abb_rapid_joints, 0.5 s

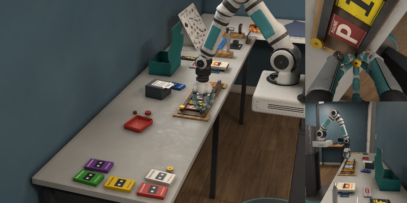R joints 11 32 128 0 20 -165, 451 -77 63, 0 0 -100, -90 44 0, 21, tips 0 -18 146, 17 -5 147, 11 15 147, -11 15 147, -16 -5 146. Torso joints 733. Base. Camera -37 2014 1078, 31 -85 -42, -94 -34 -1
MoveAbsJ [11.2,31.6,127.7,-0.3,20.4,-164.6], vmax, fine, tool0;
g_MoveTo 20.9;
Set_thumb [0.0,-18.0,146.3];
Set_index [16.8,-5.5,146.9];
Set_middle [10.9,15.4,146.6];
Set_ring [-10.8,15.0,146.7];
Set_little [-16.5,-5.3,146.1];
Set_torso [732.7];
Set_base [0.0,0.0,0.0];

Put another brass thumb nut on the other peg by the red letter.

MoveAbsJ [11.2,32.2,127.6,-0.3,20.0,-164.6], vmax, fine, tool0;
g_MoveTo 6.3;
Set_thumb [0.0,-5.0,138.9];
Set_index [-2.2,1.5,135.0];
Set_middle [1.5,-1.9,136.0];
Set_ring [-0.2,-2.0,135.7];
Set_little [0.2,0.8,136.2];
